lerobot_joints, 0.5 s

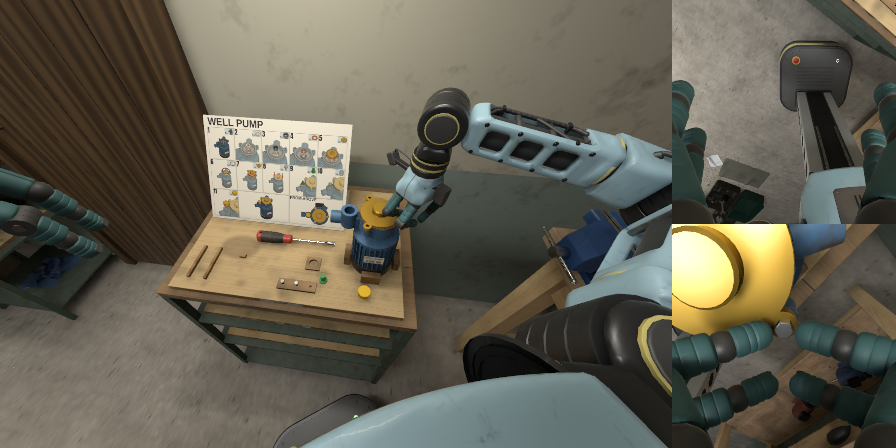R joints 99 82 -90 125 96 -96 124, 376 -317 1007, 0 0 -100, 17 -99 0, 11, tips 19 -14 109, 19 14 109, -19 11 108, -19 -11 108. L joints 152 49 -116 109 -46 100 -35, 362 196 1205, 0 0 -100, 0 -100 0, 112, tips 19 66 131, 19 -66 131, -19 -66 131, -19 66 131. Torso joints 694. Base. Head -24 49. Camera 124 -33 1391, 60 -27 -75, -41 -91 0
{"right_j1.pos": 99.0, "right_j2.pos": 82.2, "right_j3.pos": -90.3, "right_j4.pos": 125.5, "right_j5.pos": 95.7, "right_j6.pos": -96.1, "right_j7.pos": 123.8, "right_grip.pos": 10, "right_thumb_x.pos": 18.6, "right_thumb_y.pos": -13.7, "right_thumb_z.pos": 109.0, "right_index_x.pos": 18.6, "right_index_y.pos": 13.8, "right_index_z.pos": 108.9, "right_middle_x.pos": -18.6, "right_middle_y.pos": 11.0, "right_middle_z.pos": 108.3, "right_ring_x.pos": -18.6, "right_ring_y.pos": -11.4, "right_ring_z.pos": 108.0, "left_j1.pos": 152.5, "left_j2.pos": 49.1, "left_j3.pos": -116.3, "left_j4.pos": 109.4, "left_j5.pos": -46.3, "left_j6.pos": 100.3, "left_j7.pos": -35.0, "left_grip.pos": 100, "left_thumb_x.pos": 18.6, "left_thumb_y.pos": 66.1, "left_thumb_z.pos": 131.0, "left_index_x.pos": 18.6, "left_index_y.pos": -66.1, "left_index_z.pos": 131.0, "left_middle_x.pos": -18.6, "left_middle_y.pos": -66.1, "left_middle_z.pos": 131.0, "left_ring_x.pos": -18.6, "left_ring_y.pos": 66.2, "left_ring_z.pos": 131.0, "t1.pos": 693.9, "forward.pos": 0.0, "left.pos": 0.0, "turn_left.pos": 0.0, "pan.pos": -24.1, "tilt.pos": 48.7}

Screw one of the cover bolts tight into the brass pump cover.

{"right_j1.pos": 95.3, "right_j2.pos": 81.6, "right_j3.pos": -86.9, "right_j4.pos": 120.8, "right_j5.pos": 95.1, "right_j6.pos": -96.6, "right_j7.pos": 50.0, "right_grip.pos": 11, "right_thumb_x.pos": 18.6, "right_thumb_y.pos": -14.2, "right_thumb_z.pos": 108.9, "right_index_x.pos": 18.6, "right_index_y.pos": 14.0, "right_index_z.pos": 108.8, "right_middle_x.pos": -18.6, "right_middle_y.pos": 14.1, "right_middle_z.pos": 109.2, "right_ring_x.pos": -18.6, "right_ring_y.pos": -13.4, "right_ring_z.pos": 108.4, "left_j1.pos": 152.5, "left_j2.pos": 49.1, "left_j3.pos": -116.3, "left_j4.pos": 109.4, "left_j5.pos": -46.3, "left_j6.pos": 100.3, "left_j7.pos": -35.0, "left_grip.pos": 100, "left_thumb_x.pos": 18.6, "left_thumb_y.pos": 66.1, "left_thumb_z.pos": 131.0, "left_index_x.pos": 18.6, "left_index_y.pos": -66.1, "left_index_z.pos": 131.0, "left_middle_x.pos": -18.6, "left_middle_y.pos": -66.1, "left_middle_z.pos": 131.0, "left_ring_x.pos": -18.6, "left_ring_y.pos": 66.2, "left_ring_z.pos": 131.0, "t1.pos": 694.0, "forward.pos": 0.0, "left.pos": 0.0, "turn_left.pos": 0.0, "pan.pos": -24.1, "tilt.pos": 48.7}
